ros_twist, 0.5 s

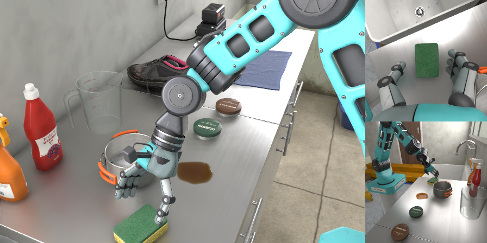R 477 72 84, 17 50 -85, 94 -33 0, 80, tips 0 -48 122, 19 47 124, 0 47 124, -19 47 124. Camera 213 484 619, 33 -75 -58, -92 -40 0

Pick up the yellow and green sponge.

twist: {linear: {x: 0.015, y: 0.038, z: -0.089}, angular: {x: 0.00, y: 0.00, z: -0.02}}
gripper: {position: 0.080}
thumb: {thumb_x: 0.000, thumb_y: 0.000, thumb_z: 0.000}
index: {index_x: 0.000, index_y: 0.000, index_z: 0.000}
middle: {middle_x: 0.000, middle_y: 0.000, middle_z: 0.000}
ring: {ring_x: 0.000, ring_y: 0.000, ring_z: 0.000}
